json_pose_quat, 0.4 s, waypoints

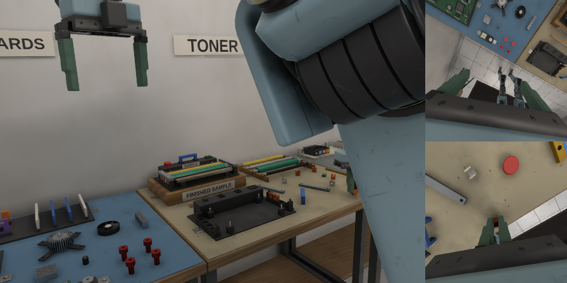R 265 -403 26, 0 0 -100, -64 -77 0, 11. L 426 284 387, 0 0 -100, 0 -100 0, 110. Base. Camera -39 533 384, 68 -70 -21, -73 -69 -5
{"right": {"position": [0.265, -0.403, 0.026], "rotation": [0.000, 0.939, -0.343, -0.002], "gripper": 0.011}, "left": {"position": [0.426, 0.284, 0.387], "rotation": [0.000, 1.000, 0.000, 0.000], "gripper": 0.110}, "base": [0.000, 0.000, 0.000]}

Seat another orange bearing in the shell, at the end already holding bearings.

{"right": {"position": [0.290, -0.355, 0.062], "rotation": [0.000, 0.953, -0.301, -0.001], "gripper": 0.000}, "left": {"position": [0.426, 0.284, 0.386]}}
